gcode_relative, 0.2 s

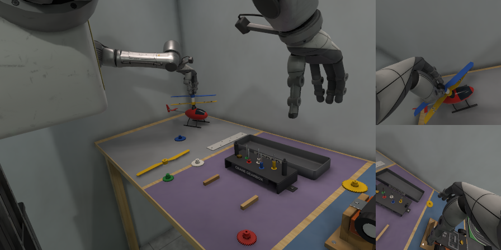R 482 -214 273, 0 0 -100, 100 0 0, 104, tips 9 -10 133, 25 112 135, 7 113 135, -11 113 131. L 678 503 175, 0 -1 -100, -88 -47 0, 11, tips 16 -36 134, 25 -64 135, 7 -63 135, -11 -44 63. Base. Camera 37 -474 424, 49 80 -34, 83 -55 -12

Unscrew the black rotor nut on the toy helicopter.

T1 G91 G1 X0.2 Y-0.4 Z-0.2
T2 G91 G1 X0.4 Y0.0 Z0.4 A0.1 B-0.1 C22.3 S0.0
T2 M100 (index) -0.4 1.0 -0.5
T2 M100 (ring) 0.0 -0.5 -1.0
